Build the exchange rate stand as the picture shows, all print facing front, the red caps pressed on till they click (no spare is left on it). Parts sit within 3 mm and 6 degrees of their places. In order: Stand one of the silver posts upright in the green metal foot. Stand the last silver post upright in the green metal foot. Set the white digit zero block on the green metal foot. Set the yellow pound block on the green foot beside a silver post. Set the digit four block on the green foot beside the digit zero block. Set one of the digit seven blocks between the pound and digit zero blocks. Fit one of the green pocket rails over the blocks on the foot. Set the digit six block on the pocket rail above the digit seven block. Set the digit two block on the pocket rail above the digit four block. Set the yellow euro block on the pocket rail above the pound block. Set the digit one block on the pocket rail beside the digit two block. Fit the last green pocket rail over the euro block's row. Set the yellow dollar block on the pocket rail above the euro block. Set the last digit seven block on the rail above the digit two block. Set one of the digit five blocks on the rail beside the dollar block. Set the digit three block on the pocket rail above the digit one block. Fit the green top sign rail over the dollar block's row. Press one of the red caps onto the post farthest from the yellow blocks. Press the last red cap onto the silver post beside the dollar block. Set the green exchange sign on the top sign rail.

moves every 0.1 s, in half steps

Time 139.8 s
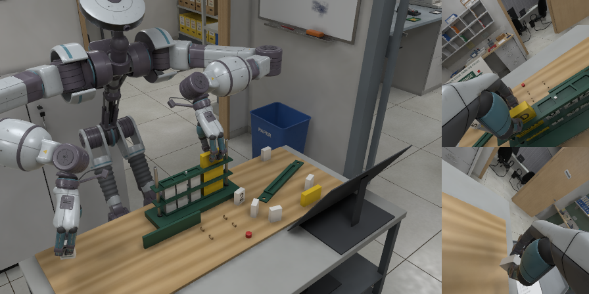C531 R393712474476597495517499401014t522539653i530573654m506574655e292640537 L494696569502600501440500580016t521462653i530426654m506426655e554645677

R556436519493442502500e486480509
R568432526493432500500e484484511 Lt500500499i500499500m500499500
R572440534494428498500e484490511 L500498500i500499500m500499500
R574448541495428496500 L500478500t500504500i500495500m500494500
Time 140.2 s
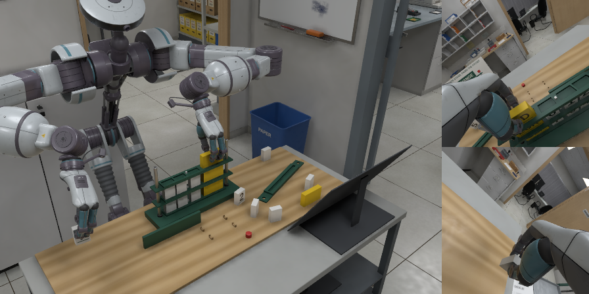C531 R405699478480596480558495419014t522539653i530573654m506574655e289636539 L494696569502600501440500580019t521463652i530424654m506424655e554645677

R577456547495428496500 L504456501t500503501i500496500m500496500
R576468552496428495500 L527436500500494500500t500505501i500494500m500493500
R577474555498426493500 L556428502498488499500i500495500e506464529
R576478559500426493500e509492494 L586438502496480499500t500502500e506470539
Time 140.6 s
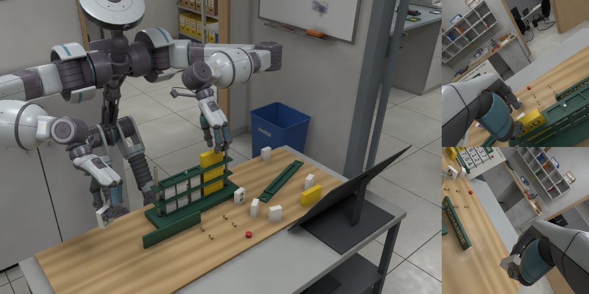C531 R419692486493596471587492451014t522539653i530573654m506574655e289636539 L498686569502600501438501579029t521467653i530419654m506418655e555640680

R575482561500426493500t503523493m501491496e518488489 L608456503496474499500e509482549
R573488559503428492500 L619494504498472499500e510504550
R571490558505428494500 L620526507498476499500e507516548
R567494557506428495500 L616554509498480499500e507528550
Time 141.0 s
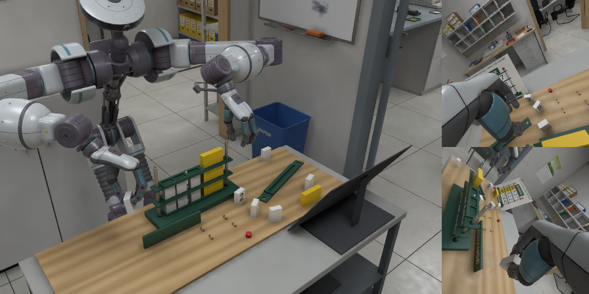C531 R437689500513595473599488506014t523539653i531573655m507574655e294634536 L522682570502600499425502566032t521469653i530416654m506416655e556639689

R564494558505426496500 L613562512498484499500e506530552
R559498559505426496500 L610568517500488500500e505532551
R555498556507426498500 L607566517500492500500e503530550
R549500554508428499500 L608566519500492500500e501528546
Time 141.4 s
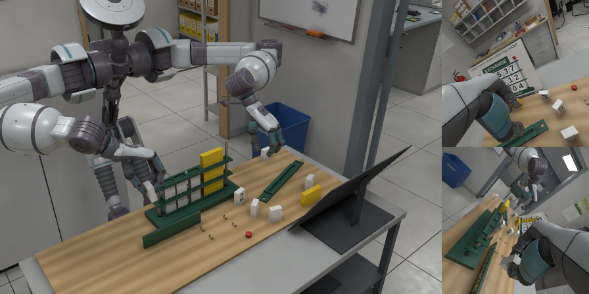C531 R449688512526596485583486553014t523539653i531573655m507574655e307636530 L544694573502600499419502558033t521469653i530416654m506416655e557645699

R546500552508428499500 L608566519499494502500e500524543
R541500548507426500500 L607562517499496502500e500522540
R537500548508426503500 L604558518e499522534
R531494546506426505500 L597550517498498499500e498518526
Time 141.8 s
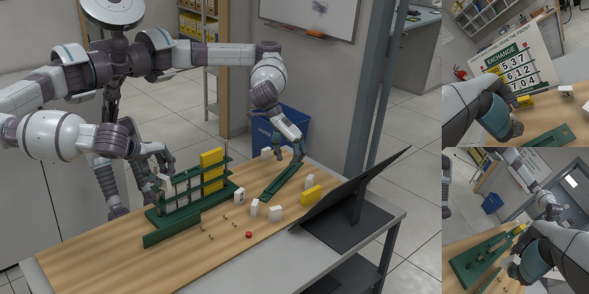C531 R457687523529596503547483587014t523539653i531573655m507574655e326639524 L566706576501600500417501556033t521469653i530416654m506416655e557650707

R525496544505426506500 L593552519500498500500e499516522
R518496539505426506500 L590548517500498500500e498514519
R512496537504428508500 L584546515
R506492532503428510500 L560540510
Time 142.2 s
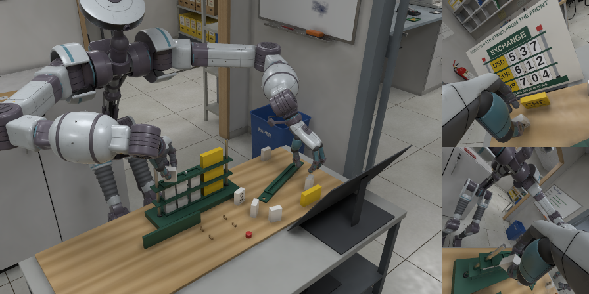C531 R461686531521596519499481598014t523539653i531573655m507574655e348640521 L584716580500600500416500554033t521469653i530416654m506416655e557652710

R500490530501426508500 L530540507
R494490528500426510500e598492506 L509526502498500499500
R491494526500430510500e586486509 L503512500
R491512518498448509500e564492508
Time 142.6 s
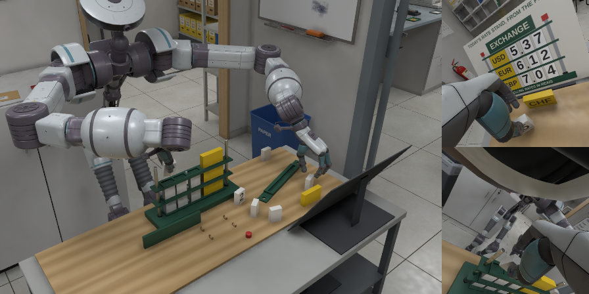C531 R460684537507596526458479588014t523539653i531573655m507574655e367639522 L589722580500600500416500554033t521469653i530416654m506416655e557655711

R494524511498466506500
R494528505
R499516502499494502500
hold
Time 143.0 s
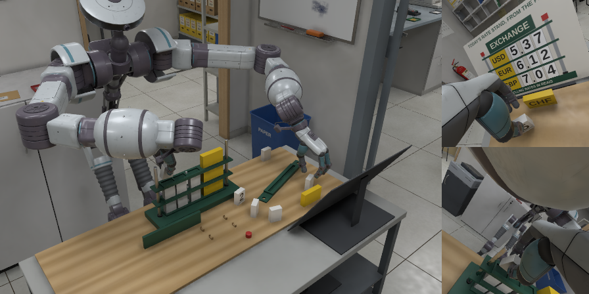C531 R458688539499597526441478578014t523539653i531573655m507574655e371640522 L589722580500600500416500554033t521469653i530416654m506416655e557655711

R500500500
L499500502
hold
hold
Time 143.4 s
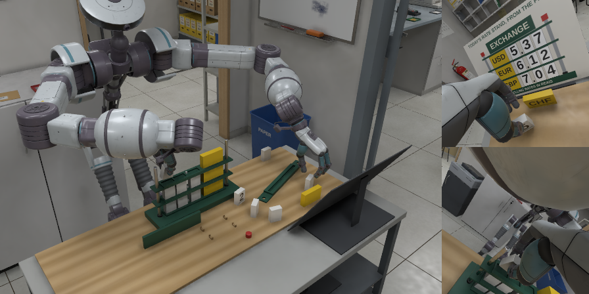C531 R458688539499597526441478578014t523539653i531573655m507574655e371640522 L588722581500600500416500554033t521469653i530416654m506416655e557655711

hold
R499514504498500499500 L499522502
R498526506 L500542503502498501500
R499528504498498499500 L500552503
R503514500 L500540500t500498500i500501500m500503499e500508497
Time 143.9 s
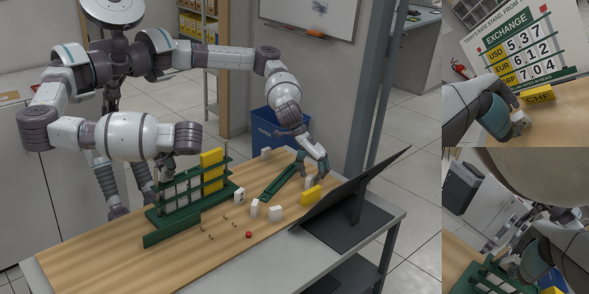C531 R458692540499597525441479578014t523539653i531573655m507574655e371643522 L588727581500600500416500554033t521469653i530416654m506416655e557657710

R504506498 L498528499t500495500i500504500m500506499
R504502495498500499500 L500514500m500505500
R500500497494500495500 Lt500496500i500504500m500504500
R498500503487502490500e480484497 Lt500497500i500504500m500504500
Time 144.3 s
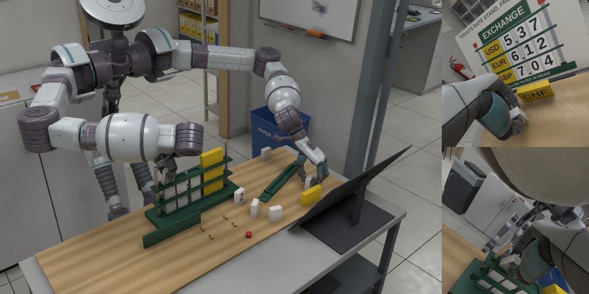C531 R459693539500597523440482578014t523539653i531573655m507574655e371643522 L588732581500600500416499554023t521464653i530420654m506421654e557658710

R492500511482502487500 Lt500497500i500504500m500505500
R491498516478500483500 Lt500497500i500504500m500505500
R492500517482500484500 Lt500499500i500504500m500502500
R496500512488500489500 Li499500500
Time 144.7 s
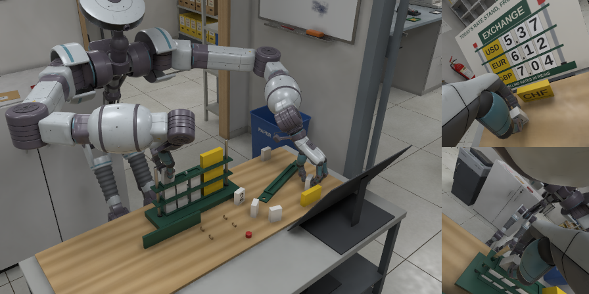C531 R458693541510599510439499579014t523539653i531573655m507574655e364640521 L588732581500600500416500554018t521463653i530424655m506425655e557658710

R495504504500500490500 Lt501491498i499504499m500503499
R494504498507500488500 L501498498t502482495i500509497m501506498
R492506494510500487500 L500484500t502477492i500514495m501508496
R490504493507500490500e481506498 L498464499
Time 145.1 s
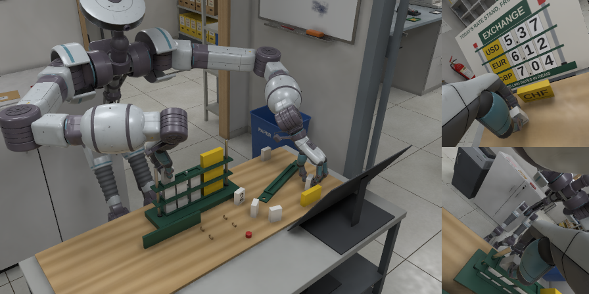C531 R457694541518598511439502580014t523539653i531573655m507574655e358642521 L588731581500600500416500554015t522460653i530424654m506426655e557658710

R495504496 L499442502t502478493i499515495m500509496
R498502499501500498500 L499432502
L499438502
L501452498
